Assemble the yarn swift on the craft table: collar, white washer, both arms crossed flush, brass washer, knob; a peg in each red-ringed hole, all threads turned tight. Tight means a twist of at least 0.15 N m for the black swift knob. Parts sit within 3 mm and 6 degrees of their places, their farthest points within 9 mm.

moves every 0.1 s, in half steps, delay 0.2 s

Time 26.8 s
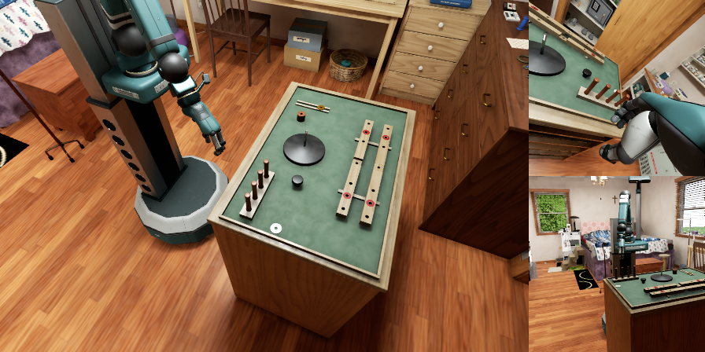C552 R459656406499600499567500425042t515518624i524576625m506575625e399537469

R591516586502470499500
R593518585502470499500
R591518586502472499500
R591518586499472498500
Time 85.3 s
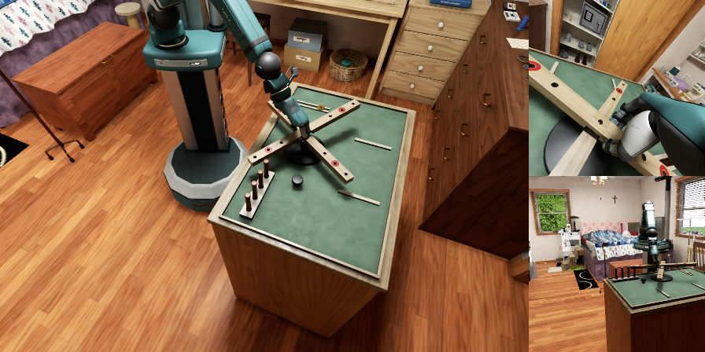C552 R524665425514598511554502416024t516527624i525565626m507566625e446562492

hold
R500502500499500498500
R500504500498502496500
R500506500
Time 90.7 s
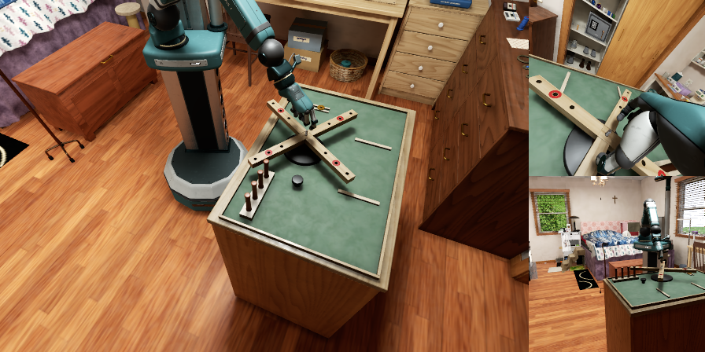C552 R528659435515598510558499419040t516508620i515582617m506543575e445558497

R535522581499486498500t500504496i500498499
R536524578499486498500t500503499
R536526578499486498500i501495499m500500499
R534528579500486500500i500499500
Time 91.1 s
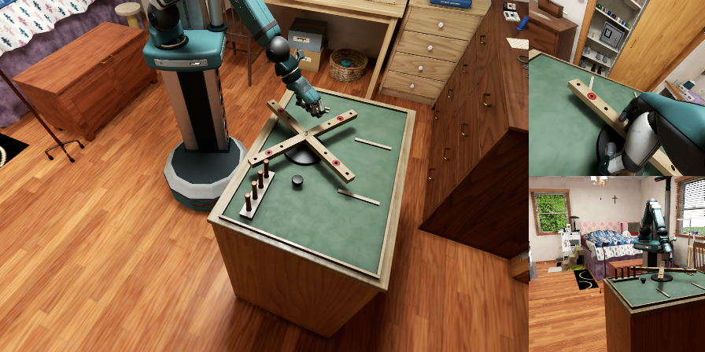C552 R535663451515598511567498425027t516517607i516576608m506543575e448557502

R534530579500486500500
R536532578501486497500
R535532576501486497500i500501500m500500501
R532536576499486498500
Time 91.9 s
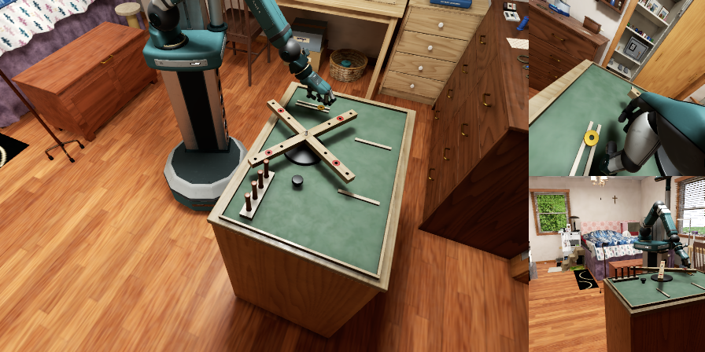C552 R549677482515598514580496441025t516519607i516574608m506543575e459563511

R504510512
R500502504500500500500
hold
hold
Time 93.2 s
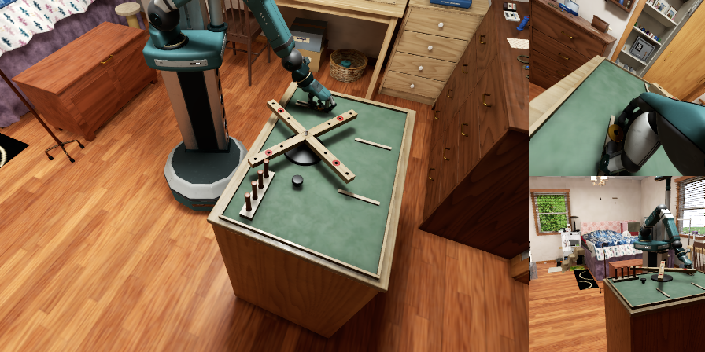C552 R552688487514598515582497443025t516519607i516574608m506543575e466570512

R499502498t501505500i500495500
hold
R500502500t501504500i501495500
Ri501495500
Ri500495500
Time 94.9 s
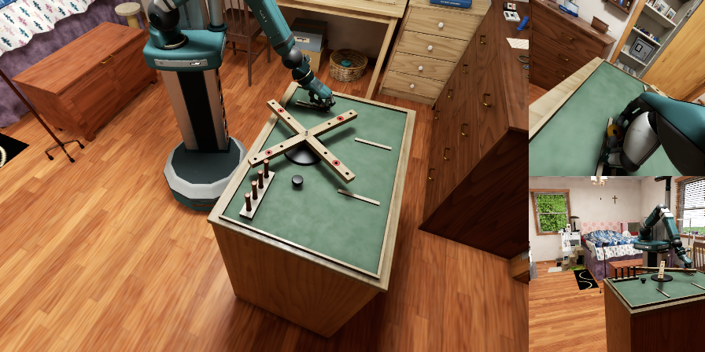C552 R552685486514598515582497443013t518527607i518565608m506544569e465569512

R498488501m500500497
R500496500
Rm500500497
hold
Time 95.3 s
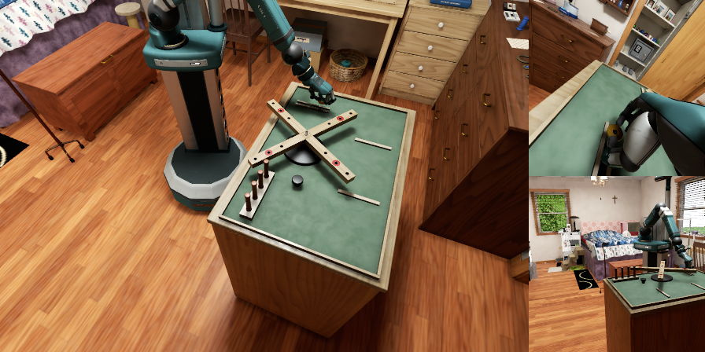C552 R551681487514598515582497443012t518527607i518565608m507544566e463566513

R497492495
R494480485500502500500m500501499
R487466466500506500500
R479456441500512500500
R469452419499516498500
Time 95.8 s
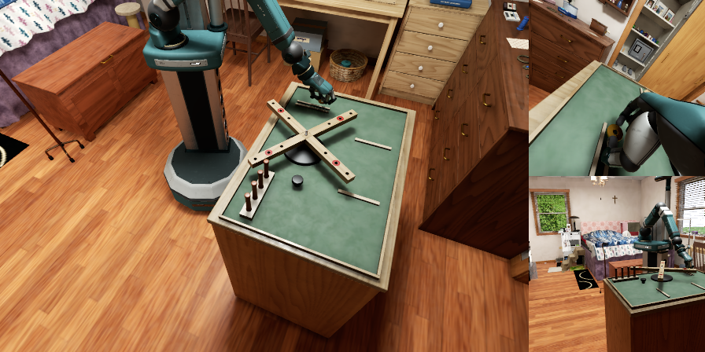C552 R551679485514598514581497442013t518527607i518565608m507544563e461564512

R464456404499518498500
R462460396499520498500
R461464394499522498500
R460470392499522498500
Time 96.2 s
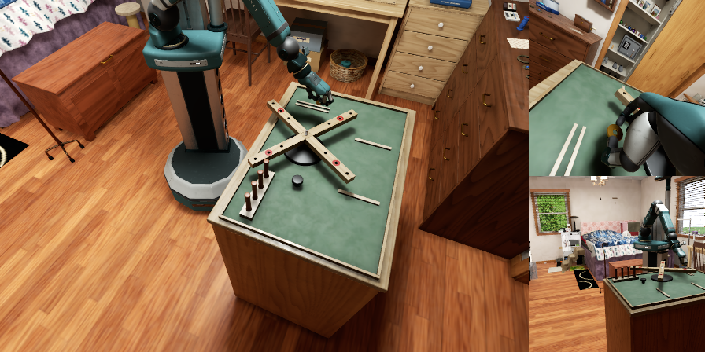C552 R546671470517598513575496434013t518527607i518565608m507545563e456560508

R459474391499520498500
R460480392499520498500
R461486399499518498500
R468496415500514500500
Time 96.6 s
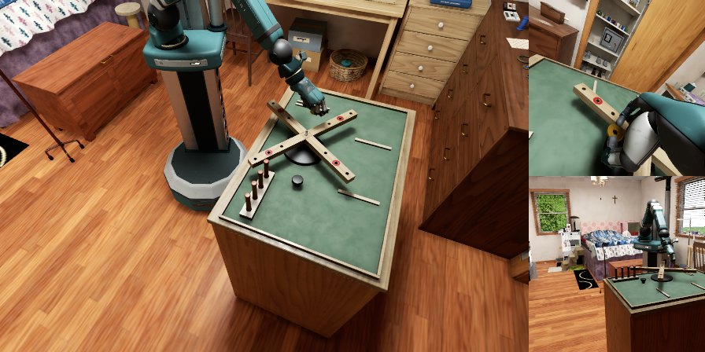C552 R538664449520598510565495424013t518527607i518565608m507545563e450559502

R475508439500510500500
R485510463500506500500
R493506481
hold
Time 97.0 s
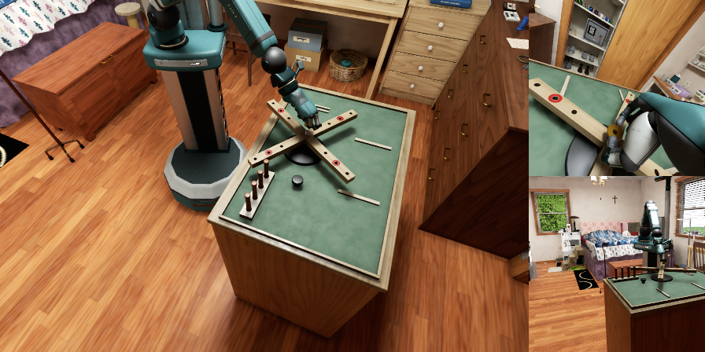C552 R532663432521597508556495417013t518527607i518565608m507545563e448561495

R497500499
hold
R498502501499500498500
R496510502
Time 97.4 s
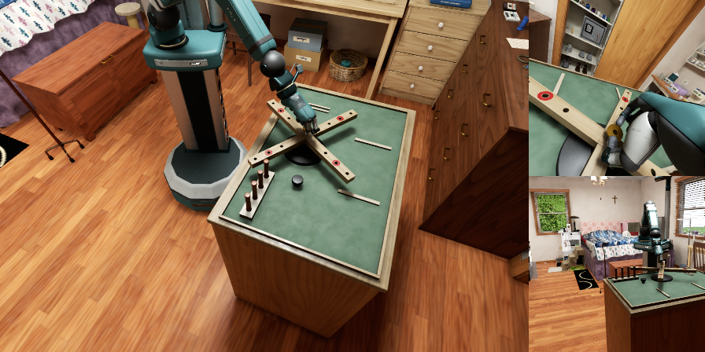C552 R531664429521597508555494417013t518527607i518565608m507545563e448562494

R496516502499502498500
R499516498
R500512500
R500506500
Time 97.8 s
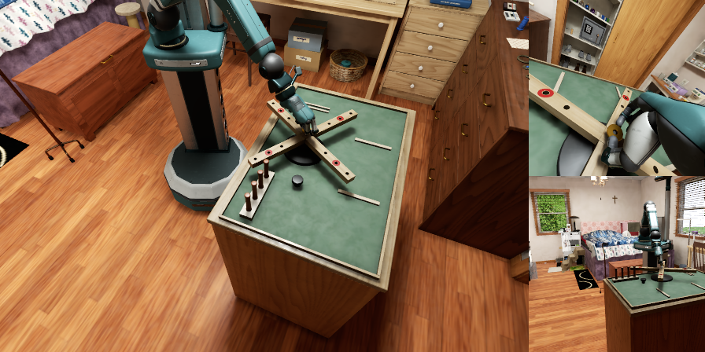C552 R530666430522597507554493416013t518527607i518565608m507545563e448563494

hold
hold
R500508500
R500516500499500498500
R500518500
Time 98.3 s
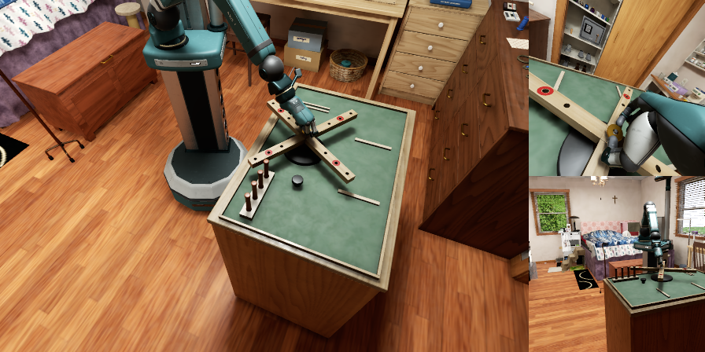C552 R530667429522597507554493416013t518527607i518565608m507545563e449563493

R500514500t499502499i501495498
Rt499501499i500498499
R500502500t500499500i500501500
Rt500496500i500503500
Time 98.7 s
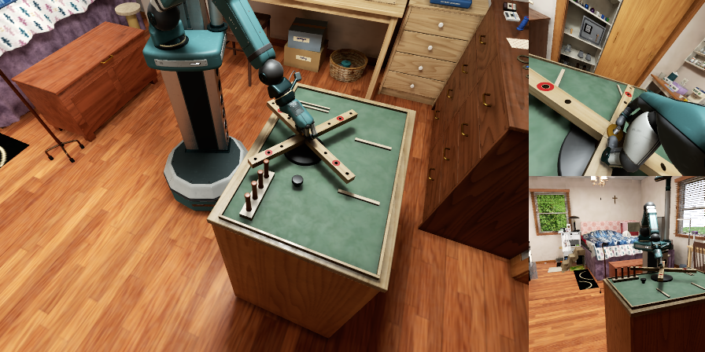C552 R530670429523597506554493416013t518527607i518565608m507545563e449565492

Rt500494502i500505500
Rt499494501
hold
hold
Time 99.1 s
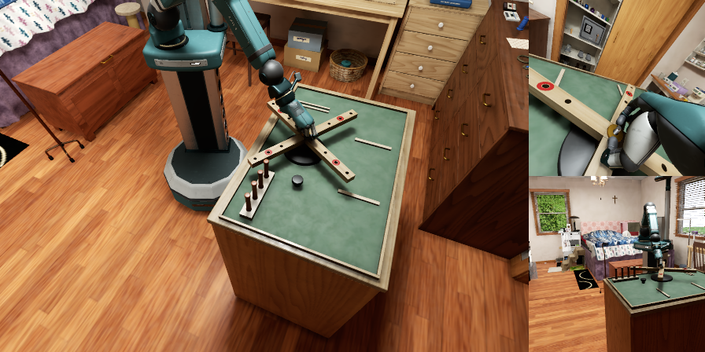C552 R531671429523597506554493416017t517525607i518568609m507545563e450565492

Rt500497500
hold
hold
hold
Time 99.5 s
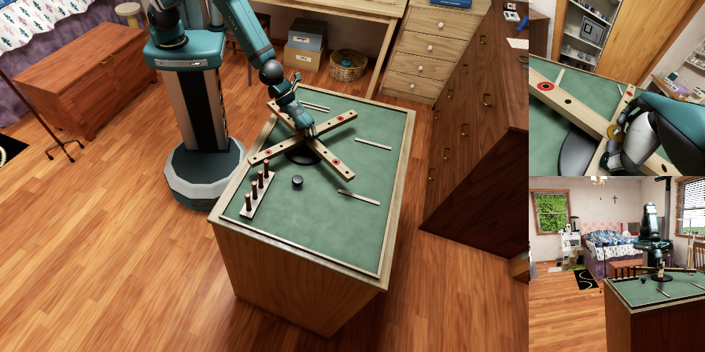C552 R531670429523597507554493416021t517521607i518570609m507545563e450565492

R500498500t499498501
R500486500
R500472500
R498452501t500502500i499501499m500499503
R498442501t500503499m500500506
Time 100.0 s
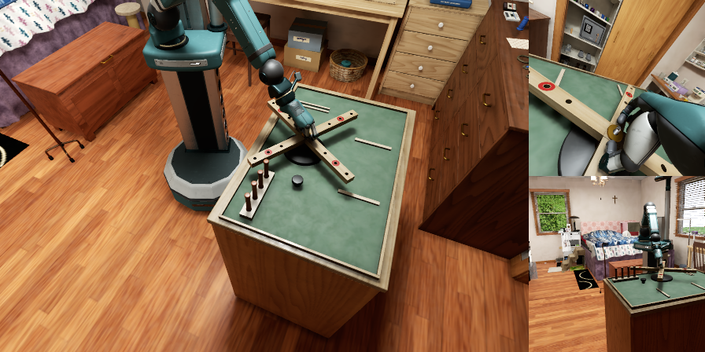C552 R531669429523597507554493416023t516519607i518570609m507545563e449564493

R499446498m500500506
R499460498t500502500m500500506
R500480500m500499505
hold
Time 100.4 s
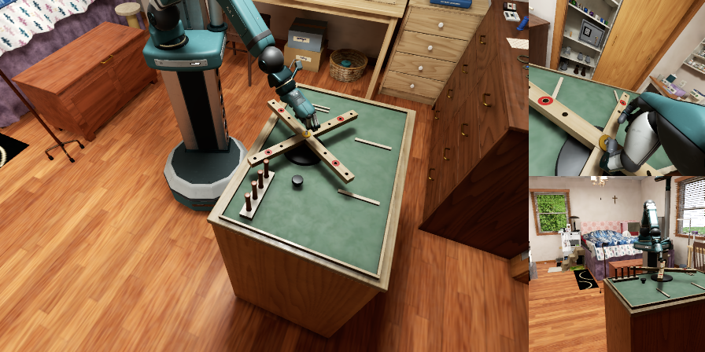C552 R530659429523597506554492416021t516522606i517571608m507544568e446560495

Rm500500502
hold
B501500500
Rm500500501 B508500500
B521500500
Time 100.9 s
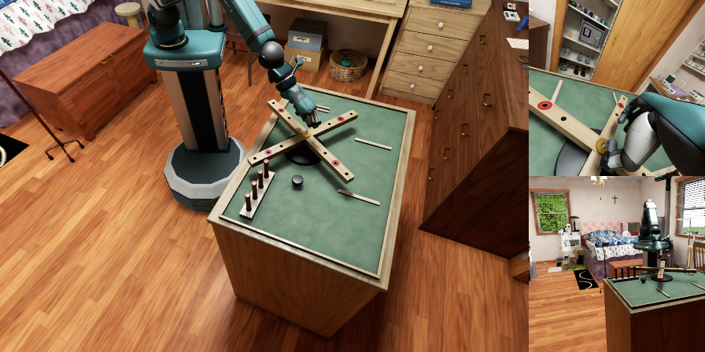C552 R530657429523597506554493416020t516523607i517571608m506544574e445559496

B537500500
B550500500
B558500500
B561500500
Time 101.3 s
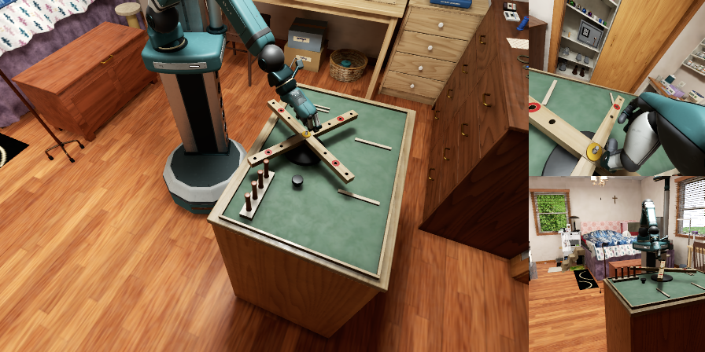C552 R530657422523597506554492416019t516523607i517571608m506543574e445559488

B559500500
B553500500
B543500500
B529500500
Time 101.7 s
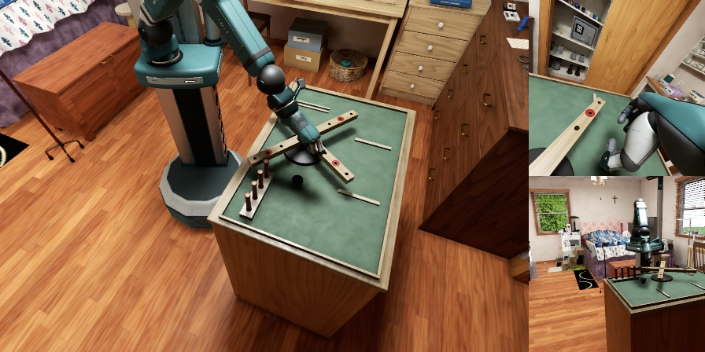C552 R530657397523597507554493416019t516523607i517571608m506543574e445559464

B513500500
hold
hold
hold
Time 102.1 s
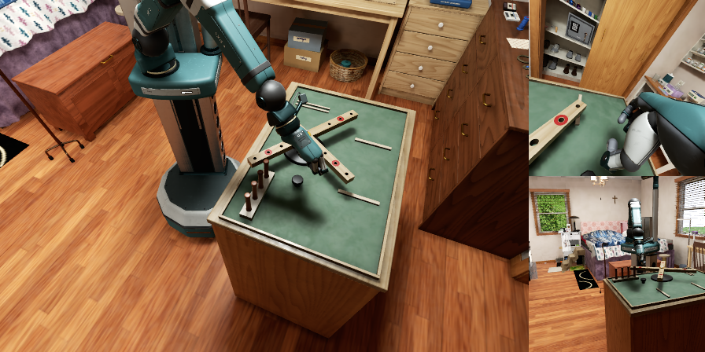C552 R530657383523597507554493416019t516523607i517571608m506543574e445559451

hold
hold
hold
hold
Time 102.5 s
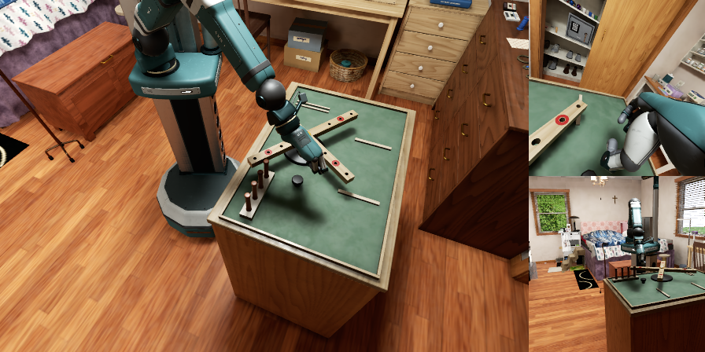C552 R530657384523597506554493416019t516523607i517571608m506543574e445559451

hold
Ri500501502
Rt501495507i499507509
Rt501484515i498519516
Rt501473516i499525514
Rt499473509i500524506
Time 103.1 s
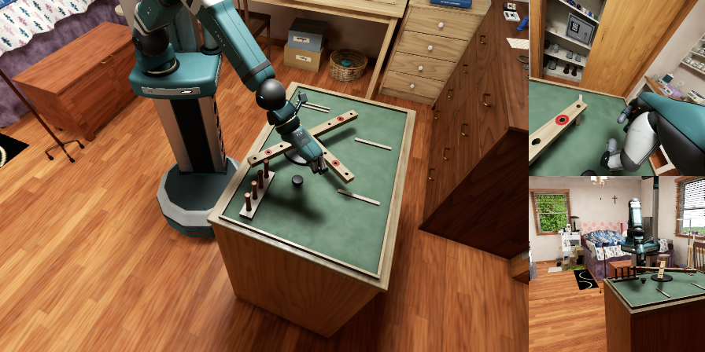C552 R530657384523597506554493416022t517522608i516574611m506543574e445559451

Rt499482502
Rt498492499i500506499
Rt498496499
Rt499498499i500501500
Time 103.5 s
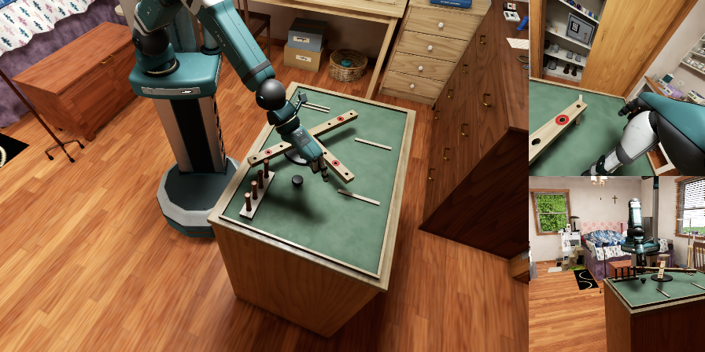C552 R530657384523597506554493416068t517490624i515604624m506543574e445559451

R496502502t500514501i500490502
R490510507499498503500t500516501i500489501
R486514512497496504500t500514501i500485501
R488514511498494505500t500512500i500489500
R491512509497492506500t500512500i500488500
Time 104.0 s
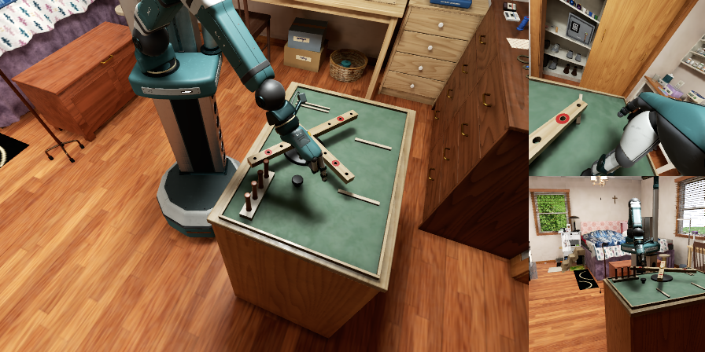C552 R529658385522597506555493417055t515500625i515597626m506543574e445558451

R491514509497492506500t500506500i500490500
R493514508497492506500t500504500i500495500
R494512505498494505500t500499500i500499500
R494512505498494505500t500504500i500496500m500500499
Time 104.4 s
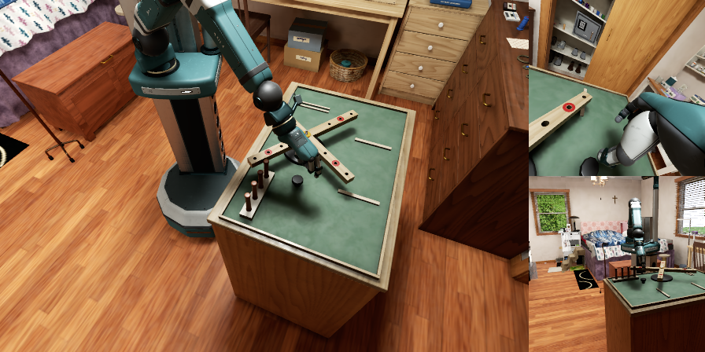C552 R527661387518598505560493420034t515513625i515581625m506543574e445558451

R494510505497492506500t500499500i500499500m499500500
R494510505497492506500t500504499i500494499m500500499
R494510505497492506500t500501500i500500499m500500501
R496510505498492505500i500501500
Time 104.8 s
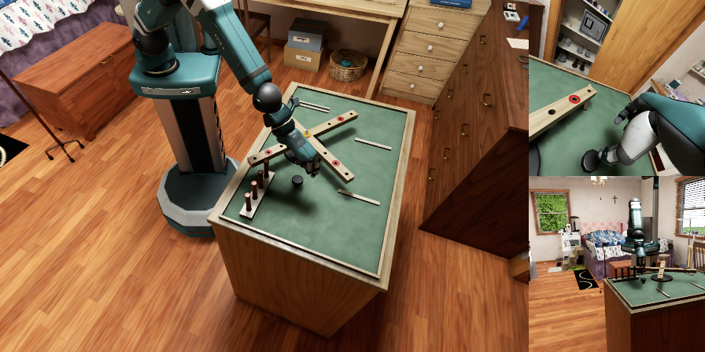C552 R526663388514599504563494423031t515514625i515578626m506544574e445558451

R496510505498492505500
R496512505498492505500
R494512505497492506500
R494512505497492506500m500500499
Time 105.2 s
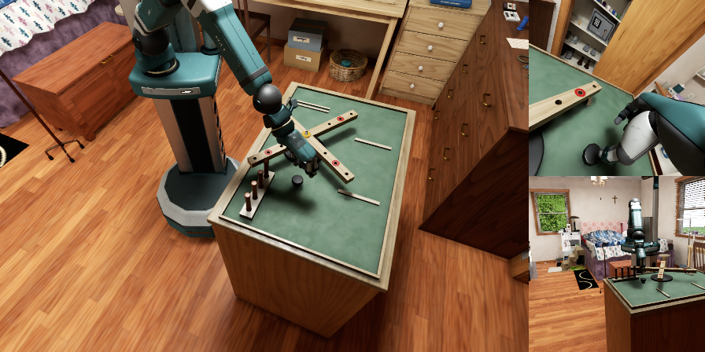C552 R525665389509600503568496427030t515515625i515578625m506543575e446559451

R496512505498492505500
R496514505498494505500
R496514505498492505500
R497516506497492506500
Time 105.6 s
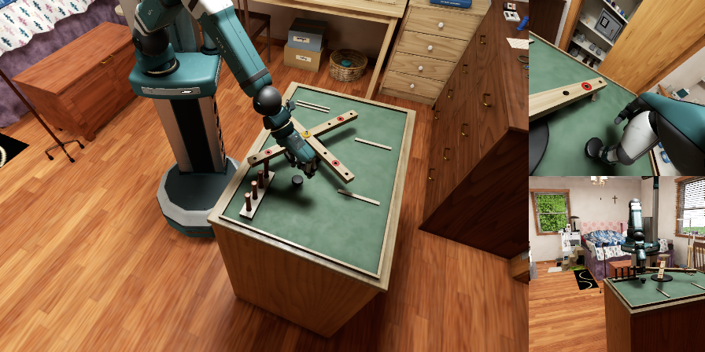C552 R523668390505600501572497431030t515515625i515578625m506544574e446560451

R496516505497492506500
R496520505498494505500
R496522505499496503500
R497520504498496501500
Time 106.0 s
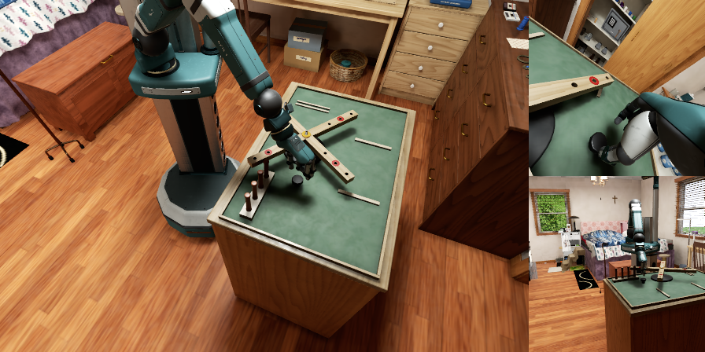C552 R522671391501600499576499435030t515515625i515578625m506543574e447561450

hold
hold
R500500500
hold
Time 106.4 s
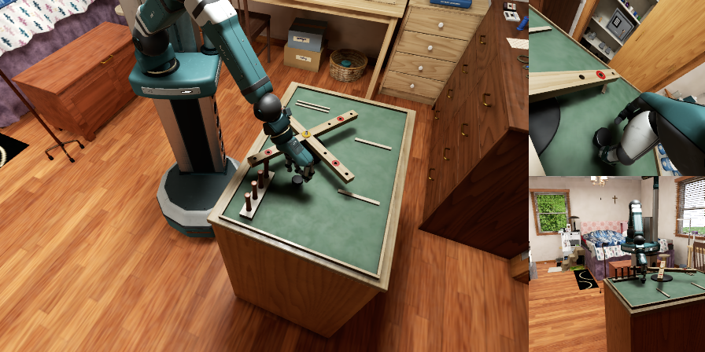C552 R522675391499600498578499437030t515515625i515578625m506543574e448562449

R500508500
R500522500
R499532498
R499532498
R498524501
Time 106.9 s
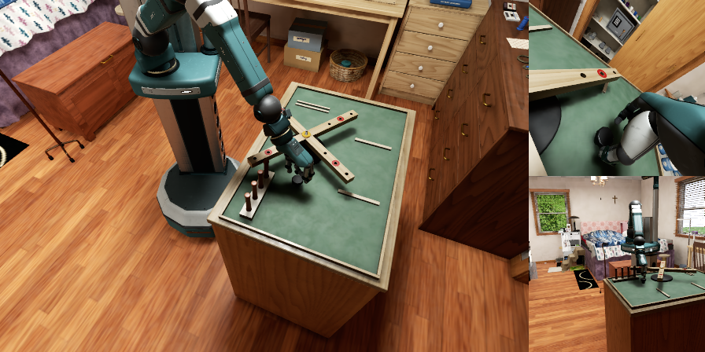C552 R522677391499600498578499437030t515515625i515578625m506543574e449563449

R498512501
hold
hold
Rt500505500i500495500
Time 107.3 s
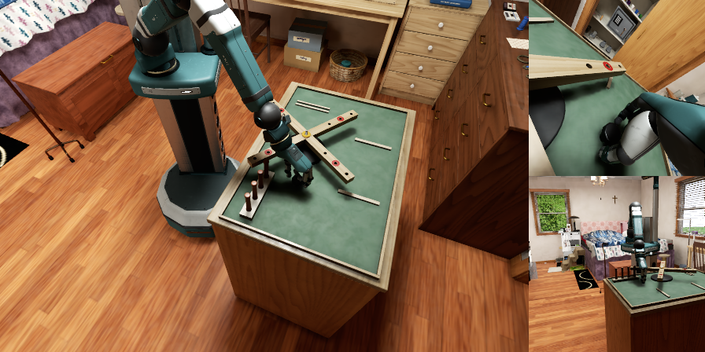C552 R522682391499600498578499437030t515515625i515578625m506543574e451566447

hold
Rt500505500i500495500
Rt500505500i500495500
Ri500495500
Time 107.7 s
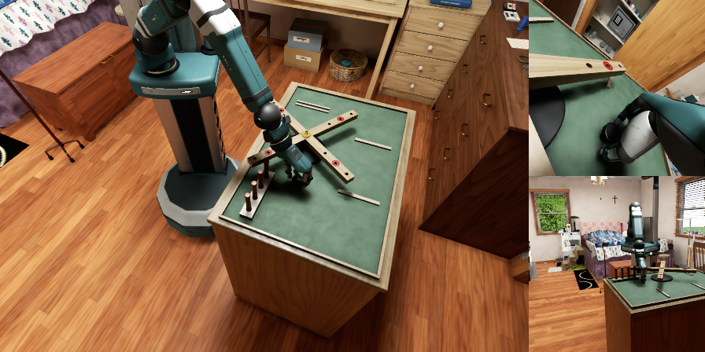C552 R522682391499600498578499437024t515520625i515574625m506543574e451566447

Rt500505500i500495500
Rt500506499i501494499
Rt501513497i502487497m500500497
Rt501520494i502481494
Ri502482495m500500497
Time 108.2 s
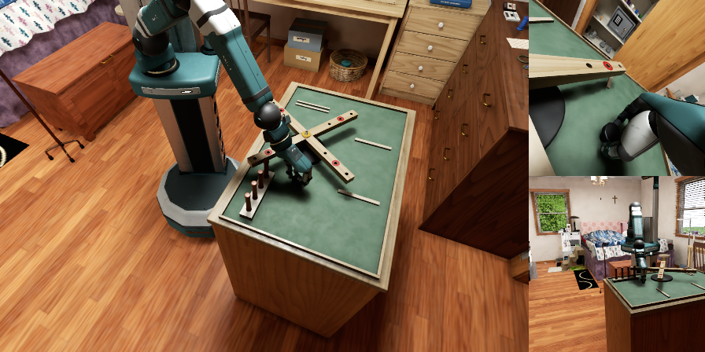C552 R522682391499600498578499437020t515522625i515571626m506543574e451566447

R500492500t501520495i502480495m500500497
R501478502m500500497
R502458512500498500500m500500497
R505440531500496500500
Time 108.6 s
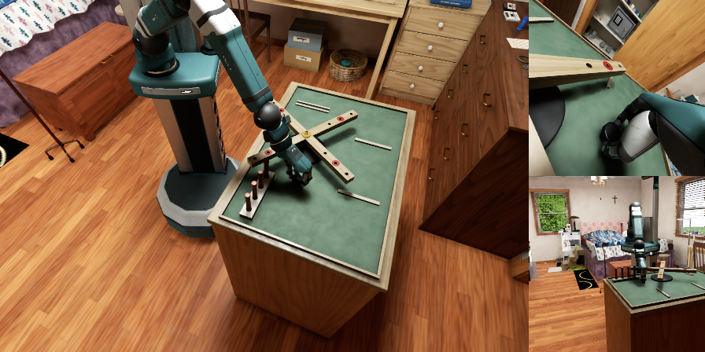C552 R522681391499600498578499437018t515524624i515570625m506544569e450565448

R511430551501492502500m500500497
R514428571501488502500
R520432586500484500500m500500497
R521438597500482500500
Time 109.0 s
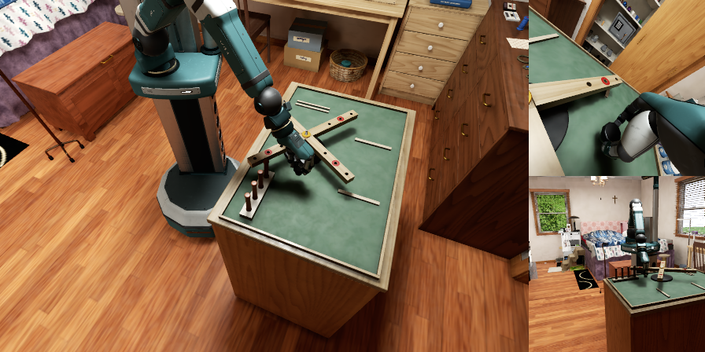C552 R523671397499600498580500439018t515524624i514570625m506544567e447559453

R521450597500482500500
R521462597503484501500m500501499
R519478585503486501500
R515494564500488500500
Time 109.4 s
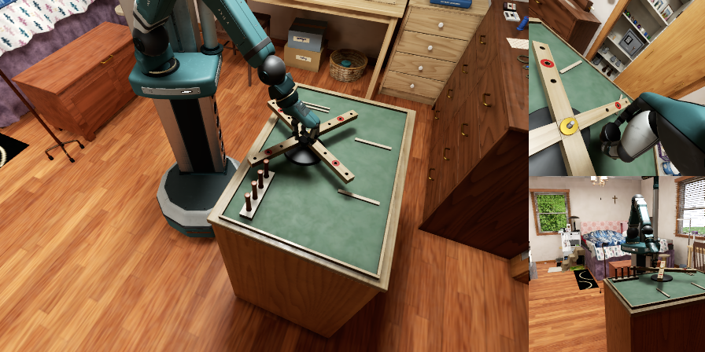C552 R527658415500600497586499449018t515524624i514570625m506544564e442550464

R509504540500492500500
R506504520
hold
hold
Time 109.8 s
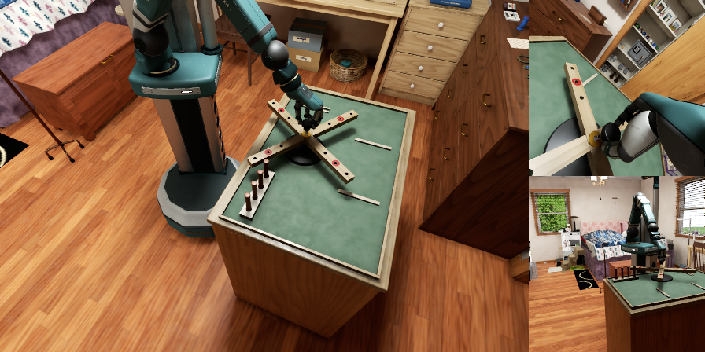C552 R530656428499600498590500457018t515524624i514570625m506544563e441547470

hold
R502510499
R502518499
R500520500
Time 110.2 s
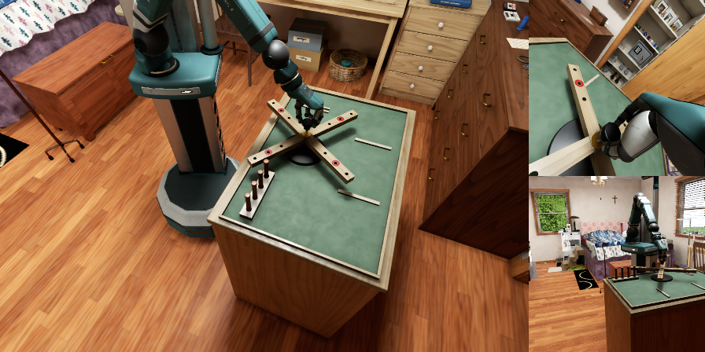C552 R530656429499600498590500457018t515524624i514570625m506544563e442547470

R500516500
hold
hold
hold
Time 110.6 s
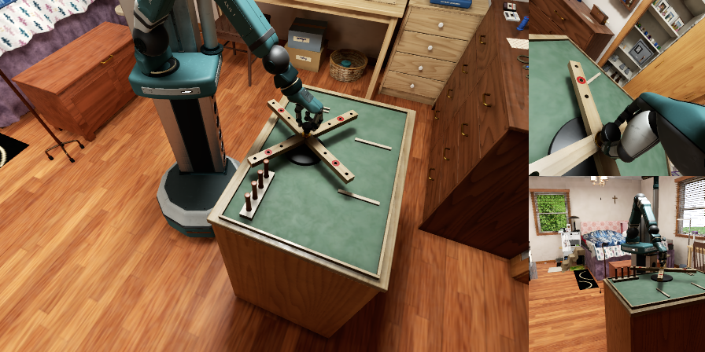C552 R530660429499600498590500457018t515524624i514570625m506544563e444549469

R497504499
R497508499t501515496i503485496
Rt500505499i501495499
Rt500499500i500501500
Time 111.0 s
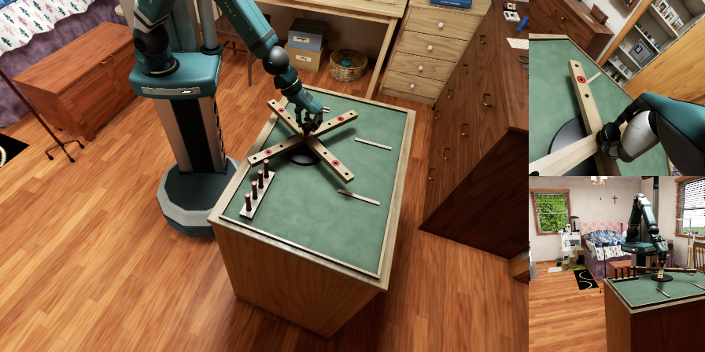C552 R530660429499600498590500457018t515524624i514570625m506544563e444549469

Rt500497500i499503500
Rt500495500i500505500
Rt500492500i500508500m500499505
R500500500t501494500i501506500m500500506
Ri501503500m500500506
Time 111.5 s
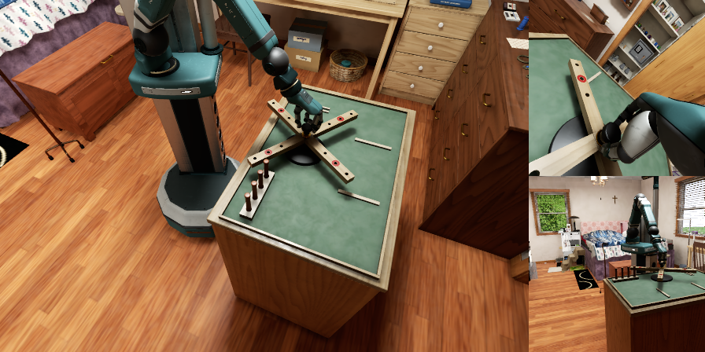C552 R530661429499600498590500457025t515519624i514575625m506544563e444549469

Rt500499500m500500506
Ri500499500m500499505
Rt500501500
Rt500501500
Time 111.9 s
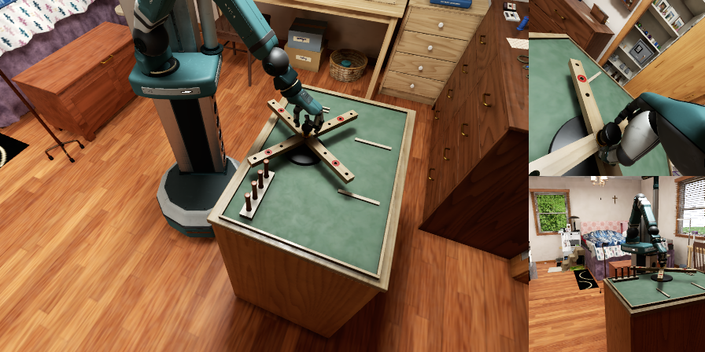C552 R530661429499600498590500457032t515515624i515579625m506544572e444549469

R500496500
R500484500
R495472498500502500500t500494500i500506500
R478470493502506499500t500482500i500518500
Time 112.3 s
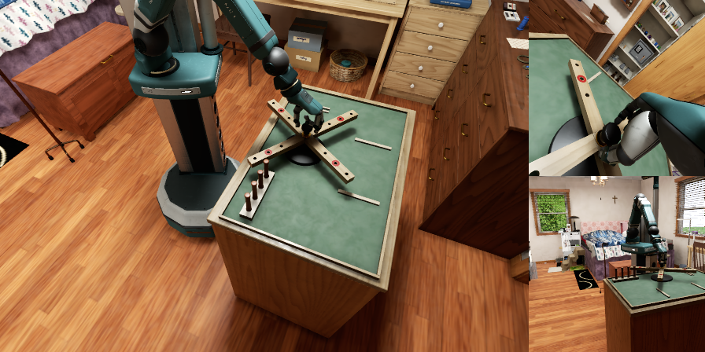C552 R530660429499600498590500457030t515515624i515578625m506543574e444549469

R460474484504512498500
R440488475507520496500
R425504469509528495500
R419516465511532494500
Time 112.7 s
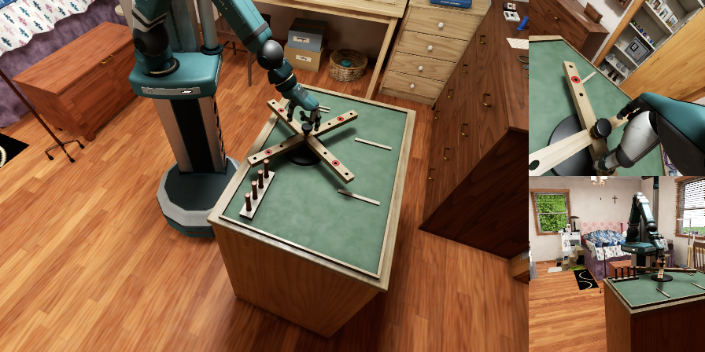C552 R523655427501600501586500450056t515499625i515596626m506543574e437545470

R421522464511534494500
R424532467511530494500
R433540470507526496500
R453548479504516500500
